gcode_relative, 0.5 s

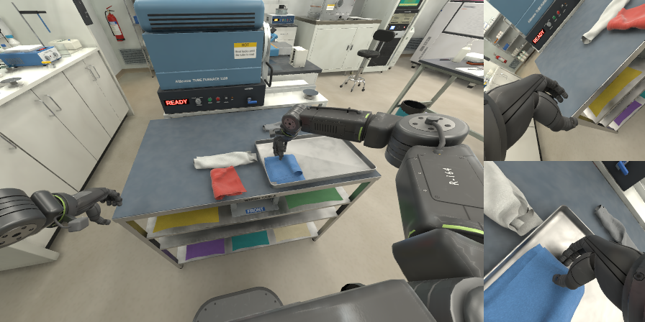R 585 -263 25, -35 0 -94, 94 0 -35, 26, tips 13 20 105, 18 59 106, 3 58 105, -11 59 102, -24 61 92. L 400 293 92, 0 0 -100, -99 17 0, 40, tips 12 -13 104, 17 -65 105, 3 -65 105, -11 -66 102, -23 -68 92. Base. Camera 132 -15 505, 68 -13 -72, -19 -98 0

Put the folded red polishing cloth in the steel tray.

T1 G91 G1 X7.0 Y-0.3 Z1.4 A0.0 B-3.4 C0.0 S36.8
T1 M100 (thumb) -0.2 -4.9 0.1
T1 M100 (index) 0.0 4.1 0.1
T1 M100 (middle) -0.1 5.3 0.1
T1 M100 (ring) 0.0 5.3 0.1
T1 M100 (little) 0.4 5.0 0.1
